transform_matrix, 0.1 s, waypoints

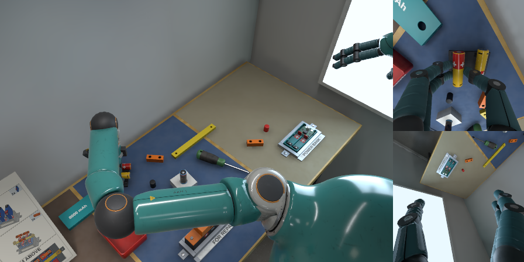R 363 -11 1237, 40 26 -88, -2 96 27, 126, tips 0 -75 146, 12 74 147, -12 74 147. L 274 645 843, -1 0 -100, 99 11 -1, 16, tips 0 16 145, 12 -17 146, -12 -17 147. Base. Camera -329 355 1766, 66 4 -75, 7 -100 0
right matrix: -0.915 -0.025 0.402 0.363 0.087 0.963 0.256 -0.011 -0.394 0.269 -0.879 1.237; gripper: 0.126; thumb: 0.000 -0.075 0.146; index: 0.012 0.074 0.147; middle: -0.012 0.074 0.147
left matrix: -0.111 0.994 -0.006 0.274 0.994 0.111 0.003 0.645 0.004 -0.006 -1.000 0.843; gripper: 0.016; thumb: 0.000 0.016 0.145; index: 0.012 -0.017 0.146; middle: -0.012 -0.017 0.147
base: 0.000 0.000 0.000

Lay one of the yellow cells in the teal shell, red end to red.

right matrix: -0.919 -0.020 0.393 0.364 0.088 0.963 0.254 -0.012 -0.384 0.268 -0.884 1.237
left matrix: 0.188 0.982 -0.002 0.299 0.982 -0.188 0.021 0.577 0.021 -0.006 -1.000 0.903; gripper: 0.003; thumb: 0.000 0.007 0.142; index: 0.012 -0.011 0.144; middle: -0.012 -0.009 0.144
base: 0.000 0.000 -0.001
